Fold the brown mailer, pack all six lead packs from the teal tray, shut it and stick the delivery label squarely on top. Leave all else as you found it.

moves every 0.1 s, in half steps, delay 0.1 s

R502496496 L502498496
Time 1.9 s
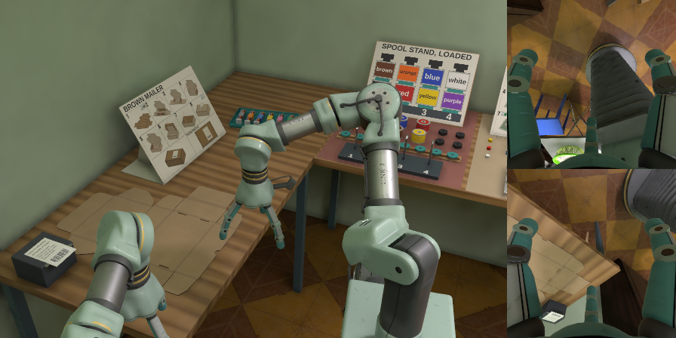C532 R500703503500600500475500403142t500418647i571541647m429541647e567623503 L449691411500600500525500597142t500582647i571459647m429459647e452641341

B501498500
B503493498
B505485496
B508477494
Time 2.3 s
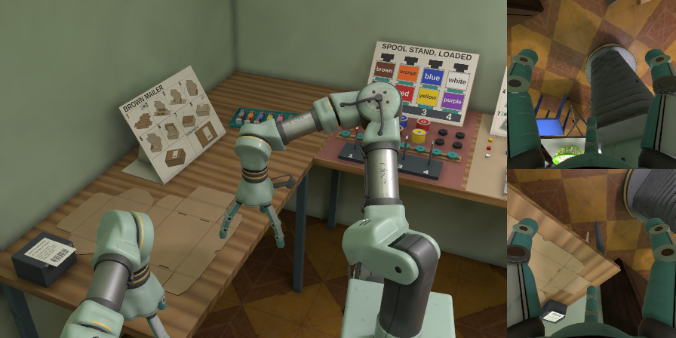C532 R500702505500600500475500403142t500418647i571541647m429541647e567622504 L448691412500600500525500597142t500582647i571459647m429459647e452641342

R502502505 B511468493
B515461491
B517454489
B519449487
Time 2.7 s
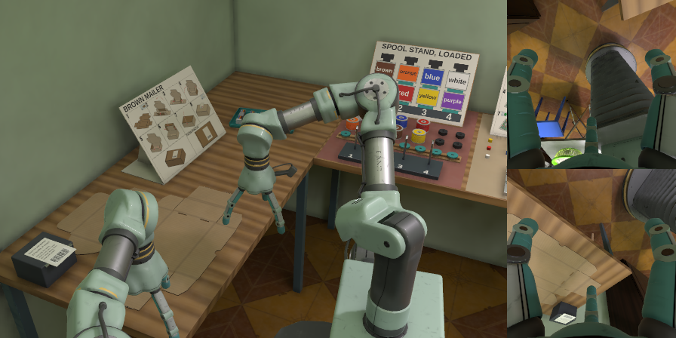C532 R501703520500600500473500404142t500418647i571541647m429541647e568623516 L448691428500600500527500596142t500582647i571459647m429459647e450641356

B520444486
B521439486
B523435485
B524432484
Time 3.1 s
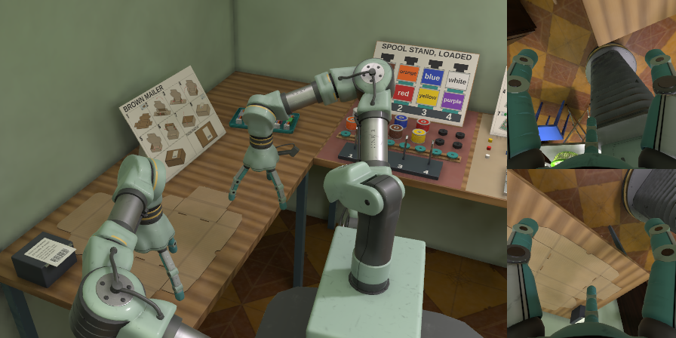C532 R504703546500600500469500405142t500418647i571541647m429541647e571623538 L448691456500600500531500595142t500582647i571459647m429459647e448641383

B525431483
B525430483
B525430483
B524431483
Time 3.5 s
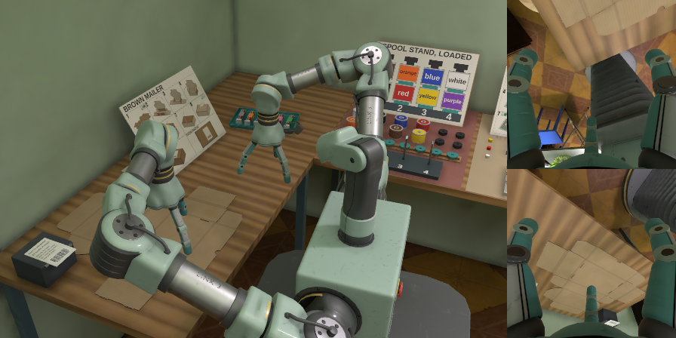C532 R510703578500600499465500406142t500418647i571541647m429541647e576623566 L449691491500600500535500594142t500582647i571459647m429459647e446641417

B524433484
B523436485
R502496496 B521440486
B519445487
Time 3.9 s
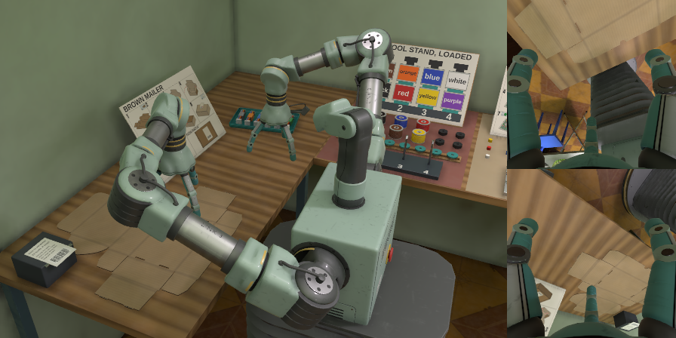C532 R516703608500600499461500408142t500418647i571541647m429541647e582622593 L452691524500600500539500592142t500582647i571459647m429459647e445641450

B518450488
B516456489
B513464491
B511471493
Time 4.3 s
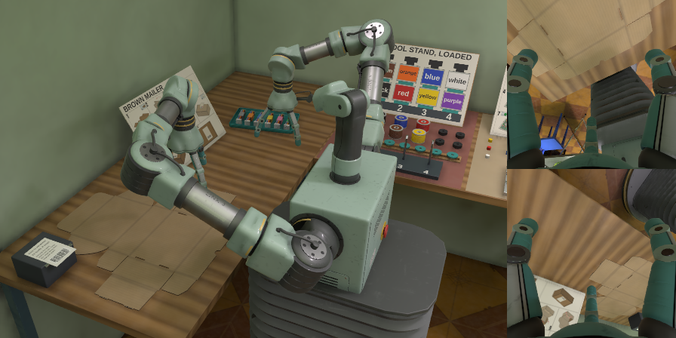C532 R522703629500600499458499409142t500418647i571541647m429541647e588622614 L455691547500600500542500591142t500582647i571459647m429459647e446641475

B508479495
B505486497
hold
hold
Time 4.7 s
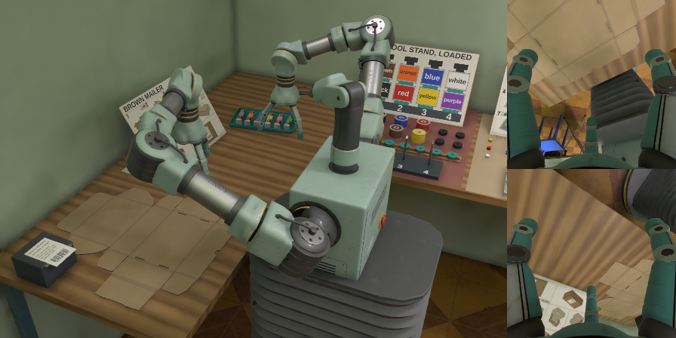C532 R524703638500600499457500410142t500418647i571541647m429541647e591622623 L456691557500600500543500590142t500582647i571459647m429459647e446641486

hold
hold
hold
L502498501
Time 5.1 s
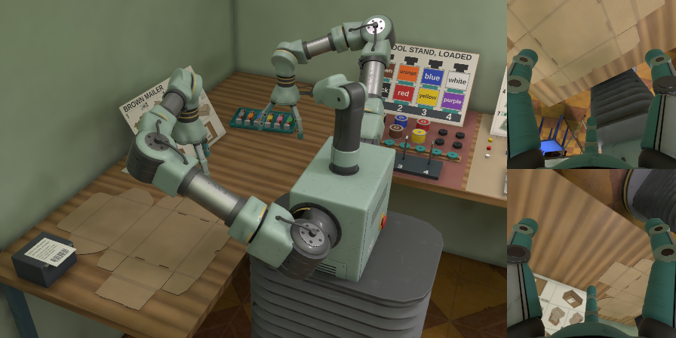C532 R524703637500600500457500410142t500418647i571541647m429541647e591622624 L456691556500600500543500590142t500582647i571459647m429459647e446641487

Lt500492503i496502502m504502502
Lt500463510i487506506m512507506
Lt500432507i467516510m532519510
Lt500411489i449525507m549529507
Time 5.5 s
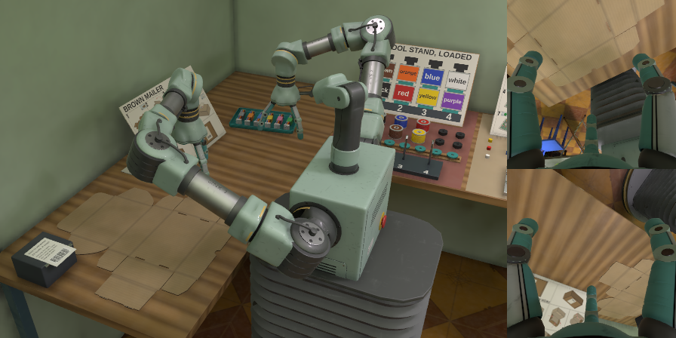C532 R525703638500600500457500410142t500418647i571541647m429541647e591623624 L456691556500600500543500590121t500558655i563463650m436463650e446641487

Lt500425476i460520504m538523504
Lt500457479i477511500
Li491504499
Lt500496496i492505498m508504498
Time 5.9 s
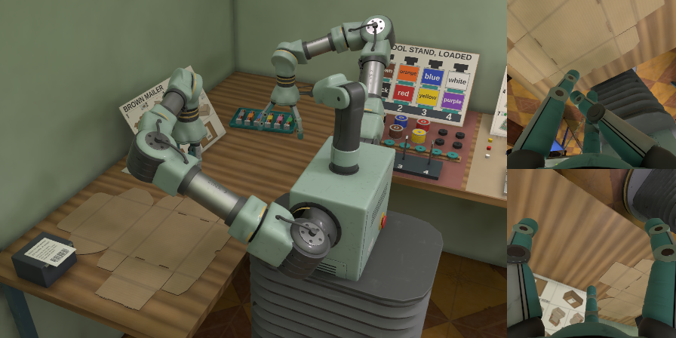C532 R525703638500600500457500410142t500418647i571541647m429541647e591623624 L456691556500600500543500590036t500472635i520484657m478488657e446641487

Lt500501500i489508490m512507490
Lt500520511i494507473m508504473
Lt500524512i502503460m501500459
Lt500525511i508499467m492495464
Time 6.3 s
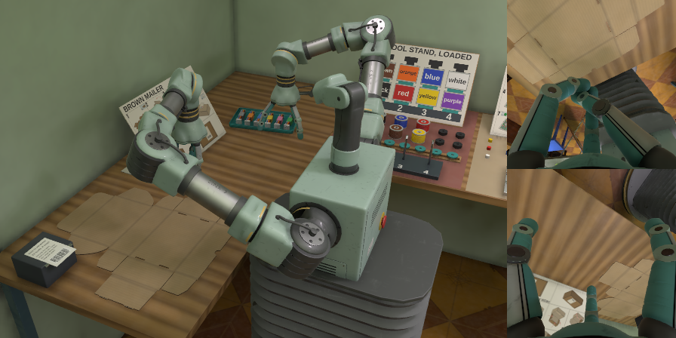C532 R525703638500600500457500410142t500418647i571541647m429541647e591623624 L456691556500600500543500590010t500479638i508495638m492497638e446641487

Lt500517509i504496479
Lt500510504i501497488m498497492
Lt500504501i503498495m498498497
Li502499497
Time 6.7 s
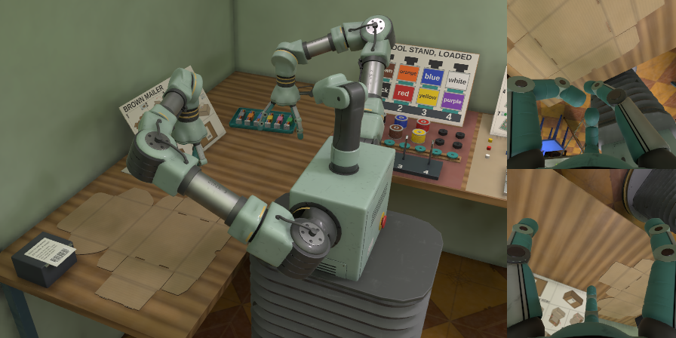C532 R525703638500600500457500410142t500418647i571541647m429541647e591623624 L456691556500600500543500590009t500497645i515491610m484492610e446641487

Rt500508503i497498502m503498502
Rt500537510i482491507m517490507
Rt500568507i463482510m536479510
Rt500589489i452477507m546473507
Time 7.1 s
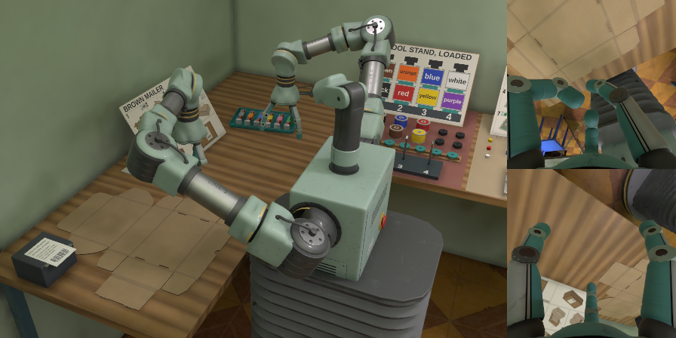C532 R525703638500600500457500410117t500442655i561536651m439535651e591623624 L456691556500600500543500590009t500500647i516491608m484491608e446641487

Rt500575476i458479501m541476502
Rt500543479i474487499m525485499
Ri493497499m508495499
Rt500504496i498499499m501499499
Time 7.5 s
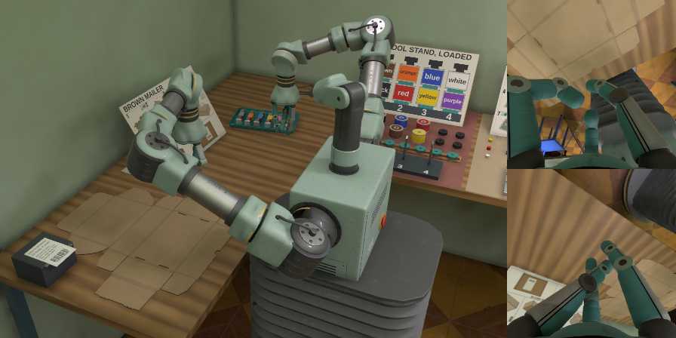C532 R525703638500600500457500410030t500528635i516514656m482510656e591623624 L456691556500600500543500590009t500500647i516491608m484491608e446641487

Rt500495503i496496492m504498492
Rt500484509i493492474m505498473
Rt500475512i501496459m501500459
Ri507501465m495503463
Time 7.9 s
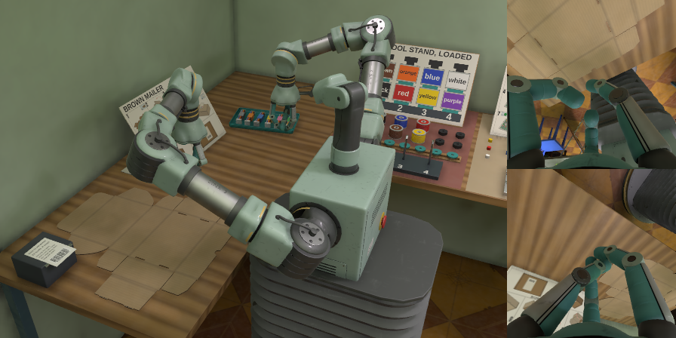C532 R525703638500600500457500410011t500521638i508505639m491505638e591623624 L456691556500600500543500590009t500500647i516491608m484491608e446641487

Rt500483508i504504476m495505478
Rt500490505i502503492m498503493
Rt500494502i503502497m498502497
Ri502501498
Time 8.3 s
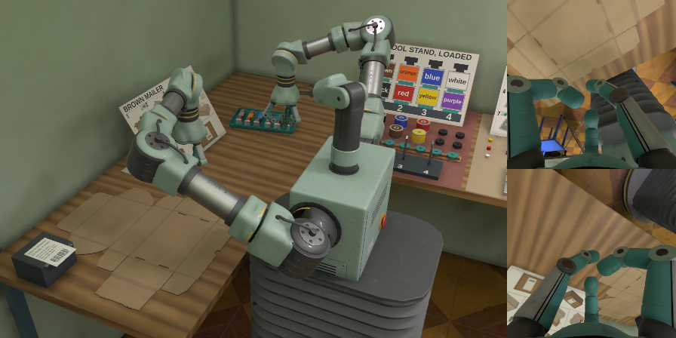C532 R525703638500600500457500410010t500504645i515508611m484509611e591623624 L456691556500600500543500590009t500500647i516491608m484491608e446641487

hold
R504496500499502502500
R508496506498504504500
R513498514496508507500
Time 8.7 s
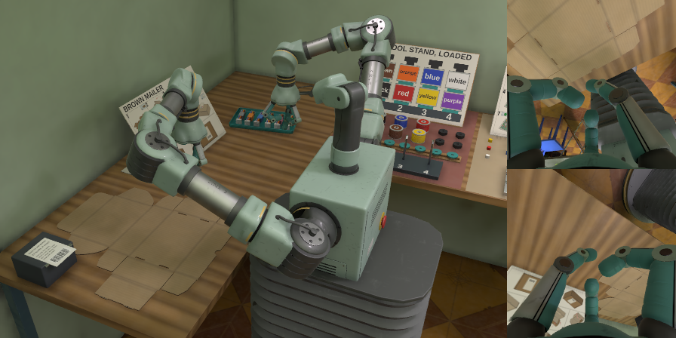C532 R525703638500600499456499410010t500500646i516509609m484510608e591623624 L456691556500600500543500590009t500500647i516491608m484491608e446641487

R519500519495512509500e533532515
R523502525494516512500e544544519
R527506530493520514500e552556522
R528512533490520515500e553564523
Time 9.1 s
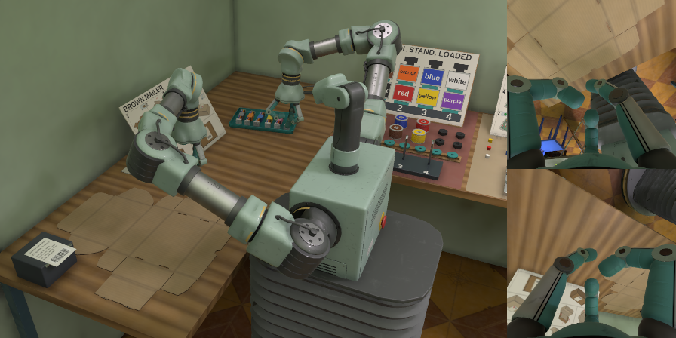C532 R527703642494600496450494413010t500500646i516509608m484510608e596627625 L456691556500600500543500590009t500500647i516491608m484491608e446641487

R528522533487522516500e554578526
R525530531484522519500e551590528
R517538527481520519500e546604533
R507546522476518519500e536614535
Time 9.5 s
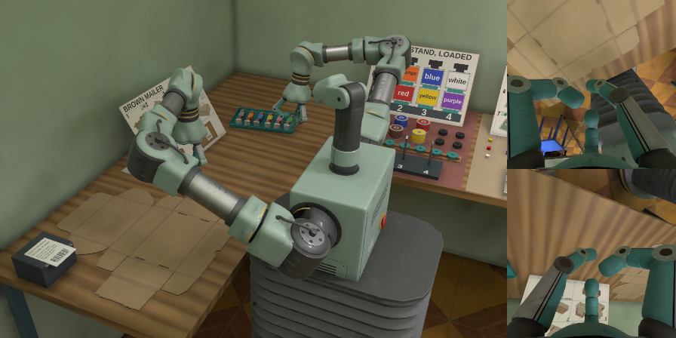C532 R531707647483598490441482421010t500500646i517509608m484510608e606639629 L456691556500600500543500590009t500500647i516491608m484491608e446641487

R494554515475516518500e521622538
R478560509474512516500e502628539
R460562499474508516500e483630541
R443562488475502514500e462632543
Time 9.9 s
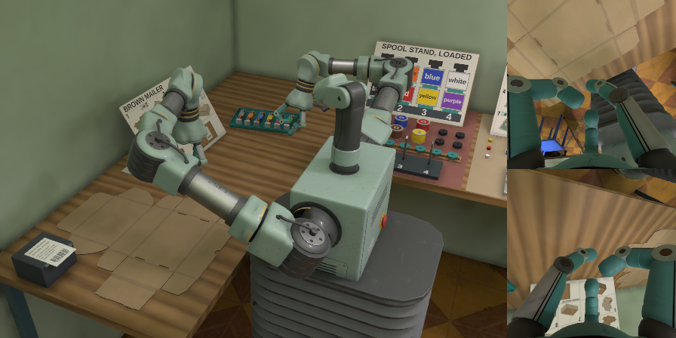C532 R530716650471593478437464431010t500500646i517509608m484510608e612658634 L456691556500600500543500590009t500500647i516491608m484491608e446641487

R426556477476498512500e446626539
R410548469477494510500e426618538
R397540460480490508500e406602537
R389528454483486507500e393582532
